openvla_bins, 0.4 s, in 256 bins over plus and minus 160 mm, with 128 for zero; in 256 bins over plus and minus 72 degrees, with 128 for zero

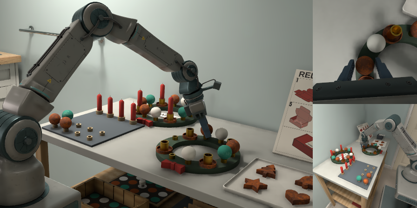R 176 94 1290, 37 90 23, -8 28 -96, 52. Base. Camera 491, 3 -96 -28

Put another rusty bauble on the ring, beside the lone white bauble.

128 121 126 128 128 128 120 128 128 128
